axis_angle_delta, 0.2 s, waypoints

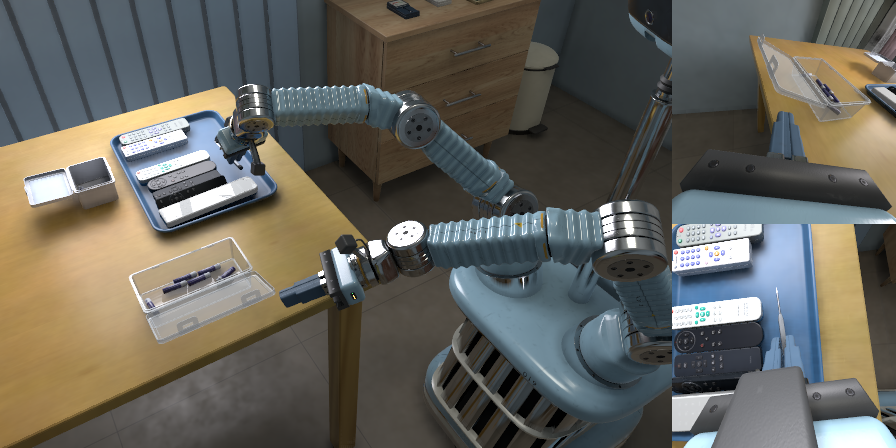R 582 -556 795, 6 -58 -82, -99 -10 0, 8. L 666 -122 800, 88 -32 -34, -34 -94 0, 0. Camera 917 451 1540, -38 -63 -68, -86 51 0

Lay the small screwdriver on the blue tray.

right position: -0.3 -0.6 -1.8; rotation: 0.55 -0.24 0.80 0.1; gripper: 0.0
left position: 2.4 0.2 0.0; rotation: -0.34 -0.92 -0.21 0.1
